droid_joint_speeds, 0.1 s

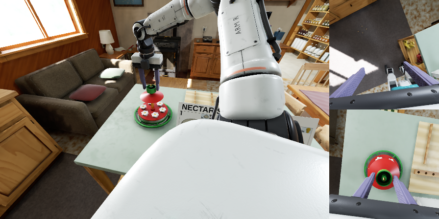R joints -25 133 -3 83 -51 66 69, 442 -549 197, 2 -11 -99, -96 -27 1, 60. L joints 145 23 -124 73 -42 100 -141, 464 177 409, 0 0 -100, 0 -100 0, 128. Torso joints 397. Base. Head -62 40. Camera 110 -75 525, 36 -68 -64, -88 -47 0

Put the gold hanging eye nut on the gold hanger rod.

[0.18, 0.03, -0.02, -0.10, 0.05, 0.23, -0.11, 0.53, 0.00, -0.01, 0.00, -0.01, 0.00, 0.00, 0.00, 0.00, 0.000, 0.000, 0.000, 0.00, 0.00, 0.00]
